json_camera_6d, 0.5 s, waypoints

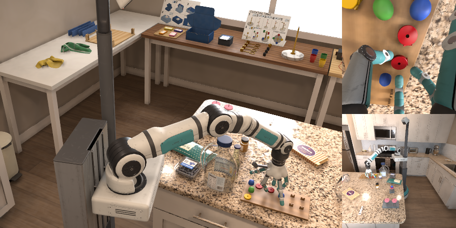R 473 344 1715, -4 85 53, 90 -20 39, 46, tips 0 -30 146, 113 -37 129, 18 25 146, -18 25 146, -111 -36 131. Base. Camera 1204, 4 -85 -52
{"arm": {"position": [0.473, 0.344, 1.715], "rotation": [-0.436, -0.488, 0.756, 0.899, -0.200, 0.389], "gripper": 0.046, "thumb": [0.000, -0.030, 0.146], "index": [0.113, -0.037, 0.129], "middle": [0.018, 0.025, 0.146], "ring": [-0.018, 0.025, 0.146], "little": [-0.111, -0.036, 0.131]}, "base": [0.000, 0.000, 0.000]}

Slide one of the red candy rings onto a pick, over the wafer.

{"arm": {"position": [0.473, 0.351, 1.719], "rotation": [-0.436, -0.488, 0.756, 0.899, -0.201, 0.389], "gripper": 0.042, "thumb": [0.000, -0.028, 0.146], "index": [0.113, -0.037, 0.129], "middle": [0.017, 0.024, 0.146], "ring": [-0.017, 0.023, 0.146], "little": [-0.113, -0.036, 0.129]}, "base": [0.000, 0.000, 0.000]}
